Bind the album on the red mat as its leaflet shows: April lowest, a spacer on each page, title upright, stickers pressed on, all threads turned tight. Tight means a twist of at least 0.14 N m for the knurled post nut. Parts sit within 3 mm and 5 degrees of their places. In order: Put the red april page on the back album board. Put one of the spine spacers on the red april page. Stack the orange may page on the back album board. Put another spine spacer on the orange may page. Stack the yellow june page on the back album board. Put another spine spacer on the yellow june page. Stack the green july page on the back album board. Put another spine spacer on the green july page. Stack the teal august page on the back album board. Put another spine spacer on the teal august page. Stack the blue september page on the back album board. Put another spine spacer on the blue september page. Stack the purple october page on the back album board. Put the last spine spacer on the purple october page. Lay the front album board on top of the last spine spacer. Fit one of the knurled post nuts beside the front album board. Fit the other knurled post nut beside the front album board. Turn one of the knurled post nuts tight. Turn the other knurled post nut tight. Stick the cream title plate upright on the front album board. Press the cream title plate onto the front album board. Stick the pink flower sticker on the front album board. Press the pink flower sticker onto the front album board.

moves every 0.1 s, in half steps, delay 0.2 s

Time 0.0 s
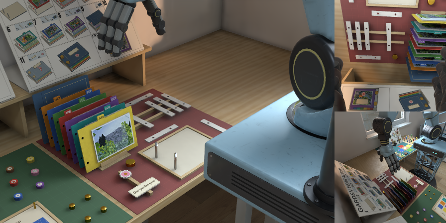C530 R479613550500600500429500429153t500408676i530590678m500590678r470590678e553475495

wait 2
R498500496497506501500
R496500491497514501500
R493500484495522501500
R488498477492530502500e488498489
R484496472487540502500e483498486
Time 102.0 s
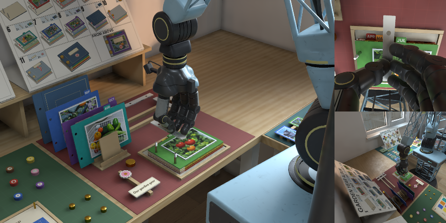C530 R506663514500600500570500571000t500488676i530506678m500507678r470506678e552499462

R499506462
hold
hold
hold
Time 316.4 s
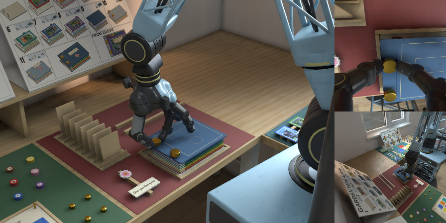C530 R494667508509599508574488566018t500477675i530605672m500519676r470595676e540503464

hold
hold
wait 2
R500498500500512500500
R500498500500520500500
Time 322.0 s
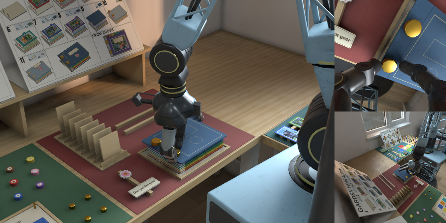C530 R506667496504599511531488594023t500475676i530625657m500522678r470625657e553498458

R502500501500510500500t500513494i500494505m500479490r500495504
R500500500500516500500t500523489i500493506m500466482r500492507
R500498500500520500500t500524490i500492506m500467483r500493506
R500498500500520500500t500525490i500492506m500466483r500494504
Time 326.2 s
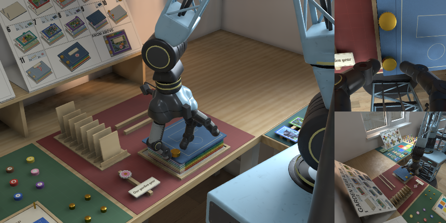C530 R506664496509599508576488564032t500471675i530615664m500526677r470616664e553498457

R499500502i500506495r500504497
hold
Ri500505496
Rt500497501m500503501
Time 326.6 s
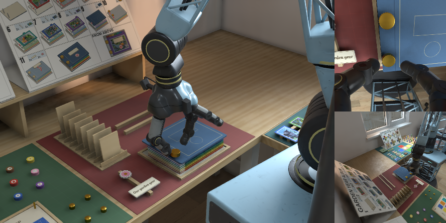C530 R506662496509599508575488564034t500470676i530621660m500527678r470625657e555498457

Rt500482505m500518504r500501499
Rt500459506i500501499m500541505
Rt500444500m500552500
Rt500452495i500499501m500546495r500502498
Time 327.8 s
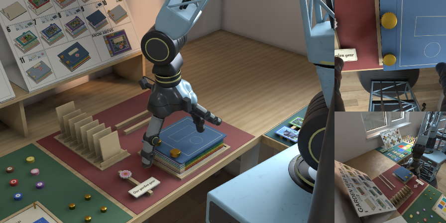C530 R505659495509599508569489572152t500411676i530625657m500586678r470622659e558497455

R474436475494438499500t500510500m500490500
R476436474494438499500t500508500m500489500
R476436474494438499500t500507500m500489500
R476436474494438499500t500506499m500489500
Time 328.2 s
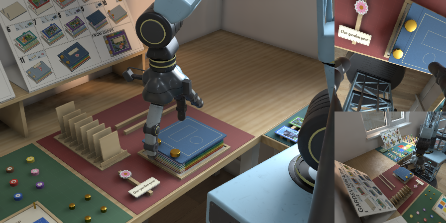C530 R500647490505600507534491594127t500423677i530625657m500573678r470622660e569495450

R475436473494438499500t500506499m500489500
R476438474494438499500t500507499m500489500
R476446474494438499500t500508500m500488500
R476456474494438499500t500509500m500488500
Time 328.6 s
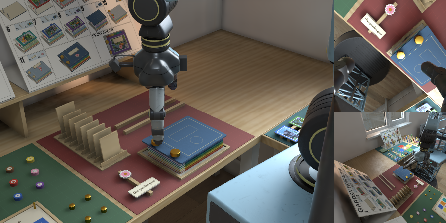C530 R496635485503600506496494600109t500429676i530625657m500561678r470622660e576494447

R476486474494440499500t500509500m500488497
R476522476494442499500t500509500m500489492
R482568481496456500500t500509500m500489487
R488600488497472501500t500509500m500490485
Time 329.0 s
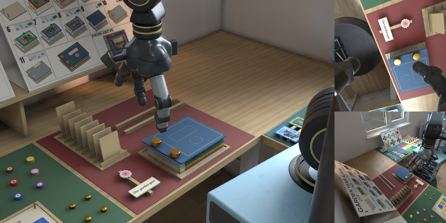C530 R491630479502600502449499586082t500439676i530625657m500544675r470622660e578494445

R492616492497482501500t500509500m500490489
R494616493497484501500t500510496m500490494e408516545
R496616494499486502500t500511491m500496499
R495614496499486502500t500511486m500496500
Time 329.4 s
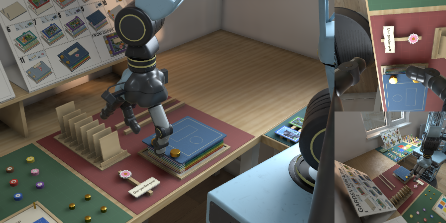C530 R488652477502600501435501576059t500449675i530625657m500531660r470622660e560496452

R496604494499488502500t500511485m500497500
R497586497499492502500t500510490
R501550498t500509495
hold
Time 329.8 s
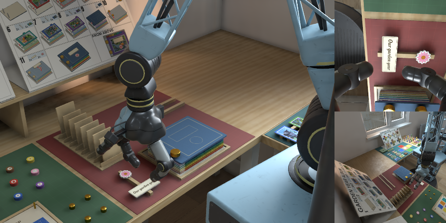C530 R487671476502600500429502570042t500463661i530625657m500528660r470622660e545501460

R500500500501500503500t500498504i500498501m500493498r500501499
Rt500494502i500500499m500499500r500503497
R500500500t500498499i500501499m500501500
R500508500t500503498
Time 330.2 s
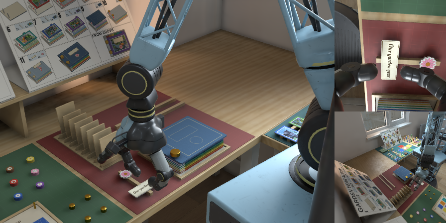C530 R487675476501600500428501569034t500466660i530623658m500523659r470621660e539503462

R500524500t500502498
R500532500t500502499
R500526500t500504500
R502514501t500507498i500496503m500492497r500501499
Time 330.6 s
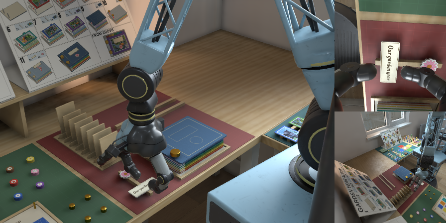C530 R487678476501600500428501569036t500467658i530625656m500526660r470621660e537504463

R502506501t500502500i500500501m500500501r500503497
Rt500501500m500501501r500505496
hold
Rm500503501r500504496
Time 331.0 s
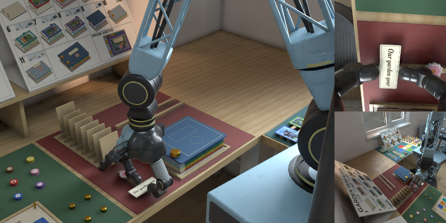C530 R487680476501600500428501569029t500472657i530624658m500524659r470621660e533506464

Rm500503501r500501499
R500502500
R500504500m500503501
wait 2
Rt500503501m500498501
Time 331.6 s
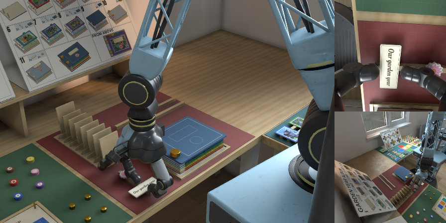C530 R488680476501600500428500569031t500472657i530624657m500526659r470625657e533506464

Rt500505501m500496501
R500504500500498500500
Rt500504500m500496500
Rt500503500m500495500
R499504502500498500500t500498500
Rt500499500m500499500
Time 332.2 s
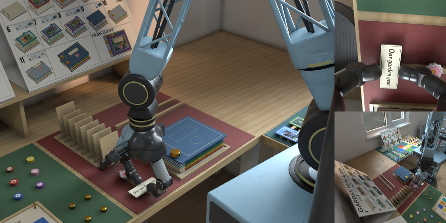C530 R488680476501600500427501569023t500475658i530624657m500522660r470625657e533506464

R500504500500498500500t500501499i500496504m500497498r500496503
Rt500503499i500493506m500496498r500493506
R500504500500498500500r500493506
Rt500504499i500492506r500492506
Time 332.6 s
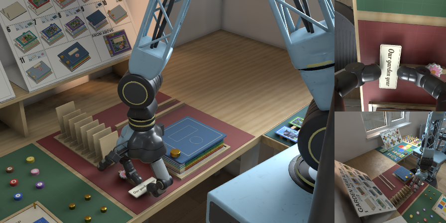C530 R487681476501600500427501568023t500475657i530622660m500521659r470621660e533506464

R500500500500498500500i500492506r500492506
R500490500500500500500i500492506r500492506
R503476503500502500500i500492505m500495498r500492505
R510456517500504500500i500492505m500494498r500492505
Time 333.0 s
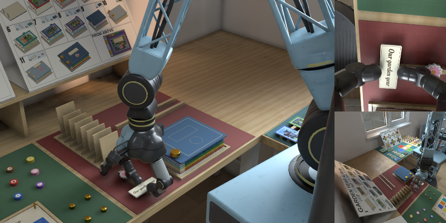C530 R487680476501600500426501568022t500475657i530612667m500521659r470612667e534506464

R519442537500504500500i500492505r500492505
R529434559i500492505r500492505
R537436573
R544452587
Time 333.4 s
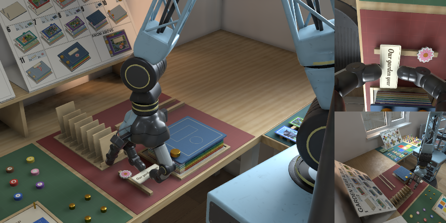C530 R491669483501600500428501569022t500475658i530603673m500520660r470603673e546501463

R550470594
R550492599498500499500
R550506599
R552518600499502497500
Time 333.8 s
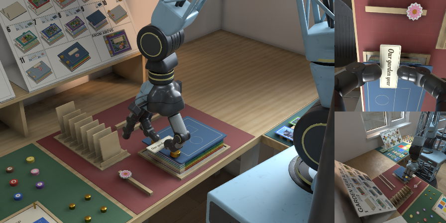C530 R499662498500600499428501569022t500475658i530599675m500520660r470599675e554499464

R550524594
R540530577501500498500
R528534554
R514522528
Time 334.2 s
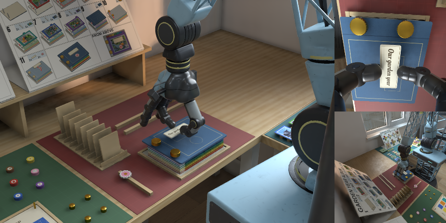C530 R509666518501600497428503570022t500475658i530599675m500520660r470599675e554501473

R504508511
R500500500
hold
hold
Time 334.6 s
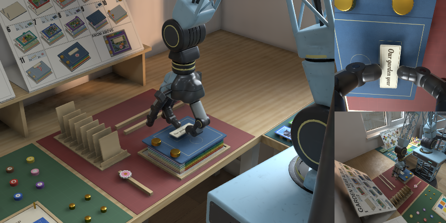C530 R511670523501600498428502570022t500475658i530599675m500520660r470599675e552503479

R501506498
R501510498
R501510498
R500506500
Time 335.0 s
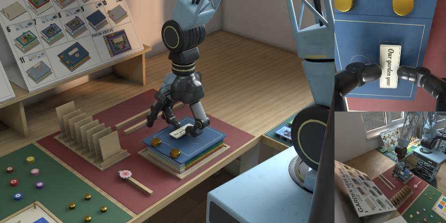C530 R511671523501600498428502570022t500475658i530599675m500520660r470599675e552503479

hold
hold
hold
R500500500t500502499m500497499
